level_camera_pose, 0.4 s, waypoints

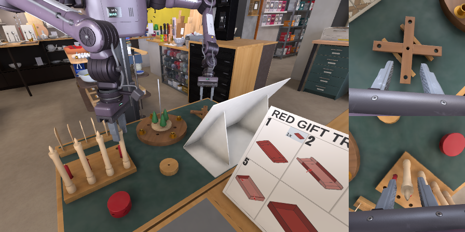R -184 315 440, 0 100 -1, -21 -1 -98, 36. L 171 400 879, -10 86 -49, -98 0 21, 46. Base. Camera 483, -1 50 87, 100 3 0
R454579360500600499479499402036 L543600470490586451402500521046 B500500500

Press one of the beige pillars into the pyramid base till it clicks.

R454579360500600499479499402000
